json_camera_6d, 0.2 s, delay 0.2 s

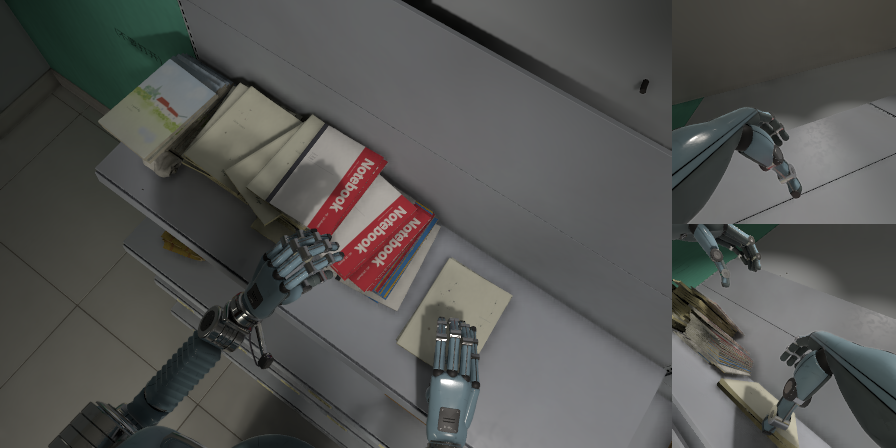R 192 234 1120, 11 -36 93, 10 -93 -37, 107, tips 16 26 127, 25 150 127, 7 150 127, -11 151 123, -28 153 105. L -13 69 1032, 88 -34 32, -15 46 88, 80, tips 16 -41 127, 25 -138 127, 6 -137 127, -11 -138 123, -27 -141 106. Camera 1192, 0 -39 -92
{"right": {"position": [0.192, 0.234, 1.120], "rotation": [-0.989, -0.130, 0.064, 0.098, -0.926, -0.366], "gripper": 0.107, "thumb": [0.016, 0.026, 0.127], "index": [0.025, 0.150, 0.127], "middle": [0.007, 0.150, 0.127], "ring": [-0.011, 0.151, 0.123], "little": [-0.028, 0.153, 0.105]}, "left": {"position": [-0.013, 0.069, 1.032], "rotation": [0.444, 0.823, -0.353, -0.148, 0.456, 0.878], "gripper": 0.080, "thumb": [0.016, -0.041, 0.127], "index": [0.025, -0.138, 0.127], "middle": [0.006, -0.137, 0.127], "ring": [-0.011, -0.138, 0.123], "little": [-0.027, -0.141, 0.106]}}

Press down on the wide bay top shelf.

{"right": {"position": [0.189, 0.238, 1.100], "rotation": [-0.990, -0.131, 0.060, 0.093, -0.898, -0.430], "gripper": 0.106, "thumb": [0.016, 0.027, 0.126], "index": [0.025, 0.150, 0.127], "middle": [0.007, 0.150, 0.127], "ring": [-0.011, 0.151, 0.123], "little": [-0.028, 0.153, 0.106]}, "left": {"position": [-0.013, 0.069, 1.032], "rotation": [0.445, 0.823, -0.353, -0.148, 0.456, 0.878], "gripper": 0.080, "thumb": [0.016, -0.040, 0.127], "index": [0.025, -0.137, 0.127], "middle": [0.006, -0.137, 0.127], "ring": [-0.011, -0.138, 0.123], "little": [-0.027, -0.141, 0.106]}}
